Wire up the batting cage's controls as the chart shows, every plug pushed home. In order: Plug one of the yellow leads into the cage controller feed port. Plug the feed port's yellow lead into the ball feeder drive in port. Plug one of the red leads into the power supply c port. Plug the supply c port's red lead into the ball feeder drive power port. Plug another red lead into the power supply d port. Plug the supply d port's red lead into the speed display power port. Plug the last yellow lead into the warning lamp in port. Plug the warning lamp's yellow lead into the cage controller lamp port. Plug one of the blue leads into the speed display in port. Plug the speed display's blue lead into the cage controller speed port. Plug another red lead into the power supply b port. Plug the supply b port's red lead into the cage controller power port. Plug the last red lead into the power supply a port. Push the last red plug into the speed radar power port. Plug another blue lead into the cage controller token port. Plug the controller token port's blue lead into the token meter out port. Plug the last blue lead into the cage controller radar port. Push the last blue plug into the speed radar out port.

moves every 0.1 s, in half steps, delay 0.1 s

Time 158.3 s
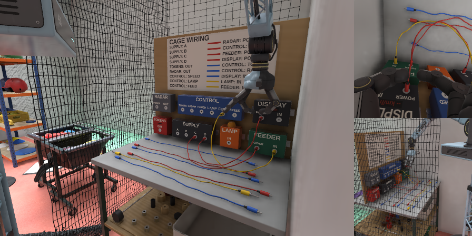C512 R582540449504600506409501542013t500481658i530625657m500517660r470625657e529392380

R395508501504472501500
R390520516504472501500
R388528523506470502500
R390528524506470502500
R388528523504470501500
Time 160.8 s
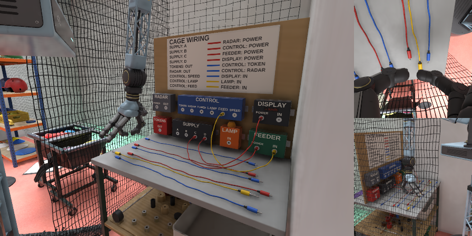C512 R438573474485599504438494422013t500481658i530625657m500517660r470625657e463391455

R419550517498474499500
R453556510500484500500
R486552504500494500500
R501534498
hold
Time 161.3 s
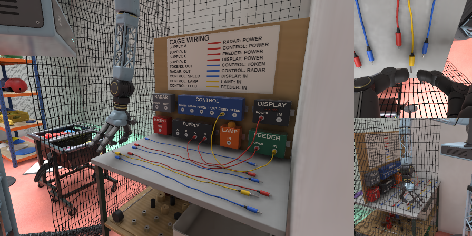C512 R427585476485599501448493415013t500481658i530625657m500517660r470625657e452401463

hold
hold
hold
R501500498506500508500t500499500m500501500
R503504499510500516500t500496500m500503500
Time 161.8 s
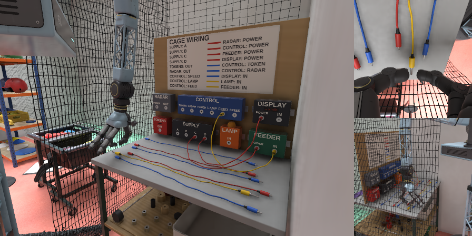C512 R426586476483599503448493415013t500481657i530625657m500517660r470625657e451403464

R506506495514498521500
R506508495515496526500
R504508495516494528500e621538461
R508508496516494528500m500501500e631546451
R509510497515488526500e601546458
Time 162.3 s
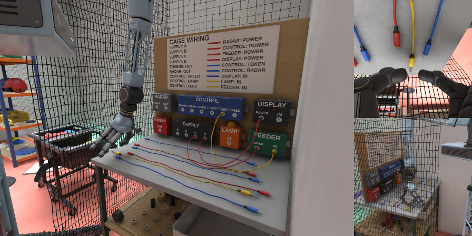C512 R427588475465593512452493413020t500477657i530625657m500520660r470625657e467408459

R506512495510482520500e565540472
R504514493502478507500
R507514492496476492500
R503512497493478481500
R501510498493480477500
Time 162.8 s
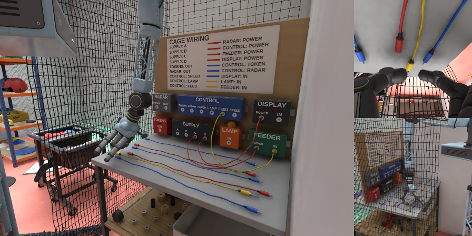C512 R429591474458590507470494405021t500477657i530625657m500521660r470625657e472414458

R503508499491482474500
R503506499492482472500
R500504500494484473500
R498506499496486474500
R503510497496488480500
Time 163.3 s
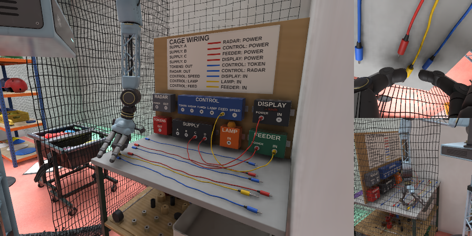C512 R430593474476597498482494402021t500477657i530625657m500521660r470625657e451410466

R503516499498492485500
R501524498499496491500
R503530497
R499522497
hold
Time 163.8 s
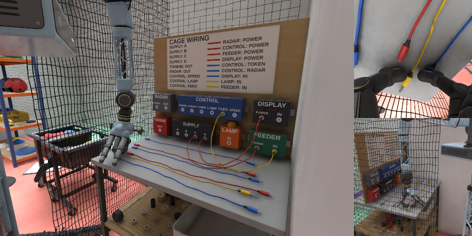C512 R431598473485599495486493401018t500477658i530625657m500518657r470625657e439413469

Rm500504504
Rm500504505
Rt500502500
Rt500505500m500500504
R499510504t500505500
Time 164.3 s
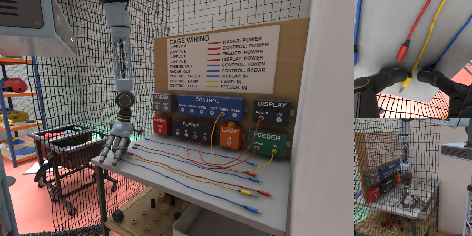C512 R430598473486599494487492401016t500478658i530625657m500517656r470625657e436413470

Rt500505500m500499503
Rt500504500m500499503
Rt500504500
Rt500504500m500500504
Rt500504500m500500503
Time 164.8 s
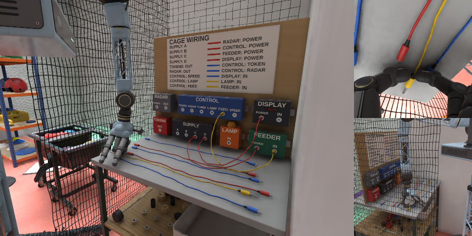C512 R430598473486599494487492401006t500484658i530625657m500513657r470625657e436414470

Rt500504500m500499503
Rt500504500m500499503
Rt500504500
Rt500501499m500501502r500499500
Rt500504496i500495505m500494497r500497503
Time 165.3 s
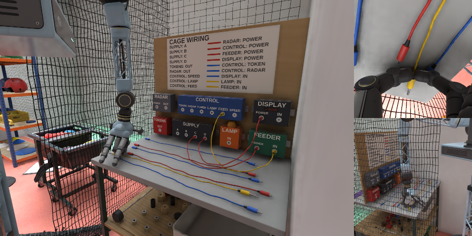C512 R430598473486599494487492401000t500489658i530625657m500511658r470625657e436414470

Rt500509493i500493506m500487493r500493506
R500506500t500511493i500493506m500485492r500492506
R508488496i500490508r500492506
R518466489i500494505r500494504
R528446486i500495503m500484491r500498501
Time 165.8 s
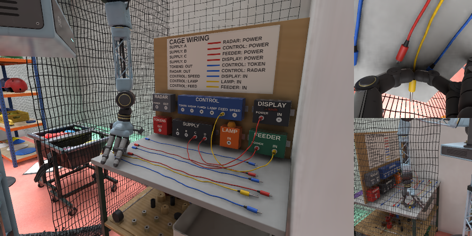C512 R431596472486599495487493401000t500490657i530613667m500511658r470609669e437413470

R533440483502502501500t500507496i500496502m500488494
R536446484501510503500t500504498i500496503m500493497r500502499
R545454485503520505500t500505498i500493504m500492497
R562458484504530508500i500495503
R576458484503536509500i500501499m500492496
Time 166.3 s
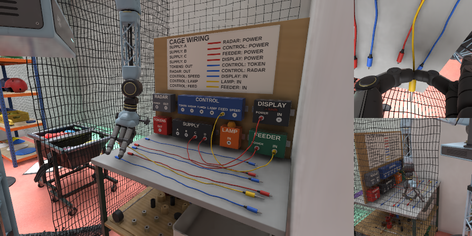C512 R443582468483599499474495404000t500490658i530600675m500511659r470606671e456398460

R583460484503538509500t500506497
R580464485504538508500r500501499e593470443
R585466483505540506500t500507496m500490494e595472438
R590466482506540506500t500506496m500491495e579472441
R586470479506538506500t500507496m500489494e565476445
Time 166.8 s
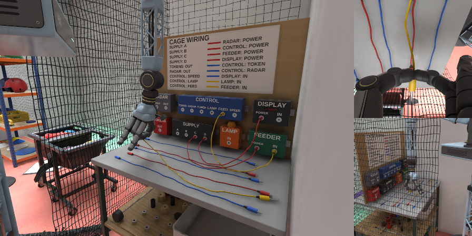C512 R462573465478597509446496416000t500490658i530603674m500511659r470604673e474391449

R586474479505538506500t500508495m500488493e561480446
R590480474503538503500t500509494m500486492
R591482472503540503500t500510493m500484490
R589486469503540503500t500511492m500482489
R590492467501538503500
